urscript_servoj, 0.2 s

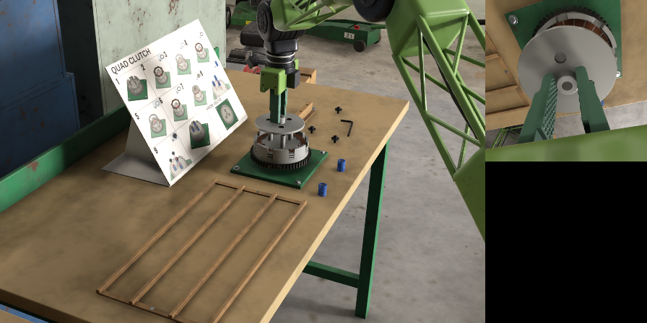R joints 15 51 68 0 61 -42, 1014 -264 119, 0 0 -100, 45 -89 0, 24. Torso joints 578. Base. Camera -67 646 765, 71 -53 -47, -60 -80 1
servoj([0.2701, 0.8843, 1.1835, 0.0020, 1.0721, -0.7409])
rq_move(197)
set_torso([0.578])
set_base([0.000, 0.000, 0.0000])

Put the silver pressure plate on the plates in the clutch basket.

servoj([0.2767, 0.8908, 1.1654, 0.0004, 1.0819, -0.7586])
rq_move(226)
set_base([0.000, 0.000, 0.0004])
